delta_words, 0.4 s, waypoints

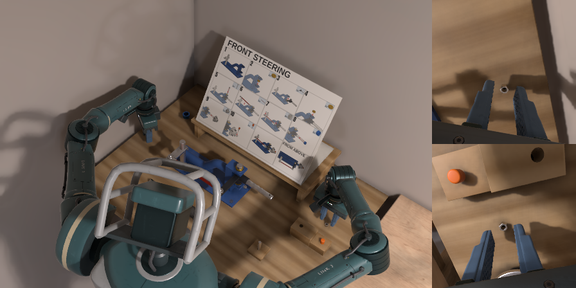R 375 1497 999, -1 100 0, -77 -1 63, 26. L -194 1501 1325, -1 100 -1, -36 1 93, 26. Base. Camera 1533, 2 76 65, 100 -2 0

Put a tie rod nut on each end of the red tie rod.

R left 1 down 13 near 2 ccw 27 L right 7 down 24 away 4 ccw 9 B500500500
